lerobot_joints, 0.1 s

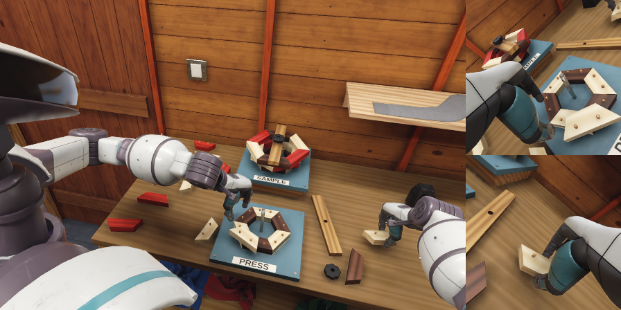R joints 84 55 -88 75 95 -41 -19, 807 -378 57, 1 -1 -100, 83 56 0, 17, tips 21 31 153, 23 84 155, 9 54 86. L joints 67 39 -74 127 31 -91 78, 557 29 109, 0 -3 -100, -100 2 0, 32, tips 21 -22 153, 21 -94 155, 8 -55 91. Torso joints 558. Base. Camera 3 -376 839, 63 49 -60, 62 -78 1
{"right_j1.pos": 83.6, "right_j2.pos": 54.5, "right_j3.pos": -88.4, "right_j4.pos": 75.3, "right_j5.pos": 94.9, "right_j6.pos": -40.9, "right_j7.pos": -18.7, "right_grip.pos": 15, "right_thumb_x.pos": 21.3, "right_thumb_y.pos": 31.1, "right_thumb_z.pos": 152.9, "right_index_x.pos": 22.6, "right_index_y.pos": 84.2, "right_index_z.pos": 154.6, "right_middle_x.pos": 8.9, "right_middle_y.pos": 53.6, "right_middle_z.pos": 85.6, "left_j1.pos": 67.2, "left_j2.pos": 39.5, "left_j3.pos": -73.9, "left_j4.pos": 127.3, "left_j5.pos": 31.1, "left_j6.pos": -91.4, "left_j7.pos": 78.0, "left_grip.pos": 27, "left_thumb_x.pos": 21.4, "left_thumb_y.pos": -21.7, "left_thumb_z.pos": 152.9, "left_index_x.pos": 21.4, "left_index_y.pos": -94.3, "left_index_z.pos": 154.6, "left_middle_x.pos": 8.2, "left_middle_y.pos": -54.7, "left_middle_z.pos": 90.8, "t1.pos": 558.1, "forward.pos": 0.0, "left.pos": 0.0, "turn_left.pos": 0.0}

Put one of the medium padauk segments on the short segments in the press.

{"right_j1.pos": 86.1, "right_j2.pos": 55.6, "right_j3.pos": -91.7, "right_j4.pos": 84.6, "right_j5.pos": 81.6, "right_j6.pos": -40.0, "right_j7.pos": 3.0, "right_grip.pos": 2, "right_thumb_x.pos": 23.6, "right_thumb_y.pos": 54.9, "right_thumb_z.pos": 146.8, "right_index_x.pos": 26.7, "right_index_y.pos": 60.8, "right_index_z.pos": 147.5, "right_middle_x.pos": 8.9, "right_middle_y.pos": 53.8, "right_middle_z.pos": 82.2, "left_j1.pos": 67.0, "left_j2.pos": 43.9, "left_j3.pos": -72.0, "left_j4.pos": 125.1, "left_j5.pos": 32.9, "left_j6.pos": -87.9, "left_j7.pos": 75.4, "left_grip.pos": 27, "left_thumb_x.pos": 21.3, "left_thumb_y.pos": -21.9, "left_thumb_z.pos": 152.9, "left_index_x.pos": 21.3, "left_index_y.pos": -94.8, "left_index_z.pos": 154.5, "left_middle_x.pos": 8.4, "left_middle_y.pos": -54.5, "left_middle_z.pos": 92.2, "t1.pos": 558.7, "forward.pos": -0.1, "left.pos": -0.1, "turn_left.pos": 0.0}
